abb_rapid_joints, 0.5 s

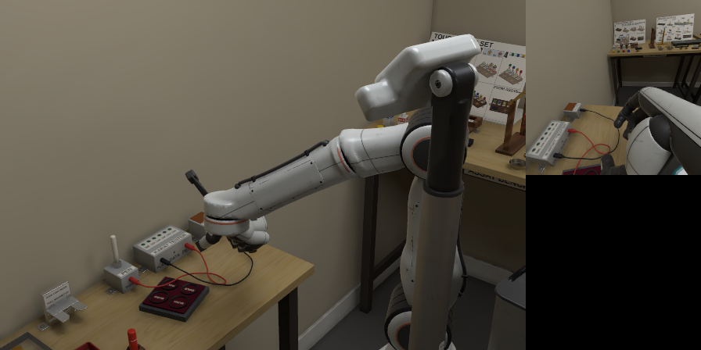R joints -31 -6 128 -77 69 146, 565 85 176, 63 10 -77, 6 -100 -7, 35, tips 21 27 163, 22 106 165, 9 62 105, -14 57 94, -31 55 85. Torso joints 474. Camera -497 836 1006, 68 -57 -46, -66 -75 -3
MoveAbsJ [-31.2,-5.7,128.0,-77.1,69.4,145.7], vmax, fine, tool0;
g_MoveTo 35.1;
Set_thumb [21.4,27.4,163.1];
Set_index [21.5,105.6,164.7];
Set_middle [9.1,62.0,105.1];
Set_ring [-14.4,57.0,93.9];
Set_little [-30.7,55.3,84.7];
Set_torso [474.0];

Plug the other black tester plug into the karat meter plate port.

Stop;
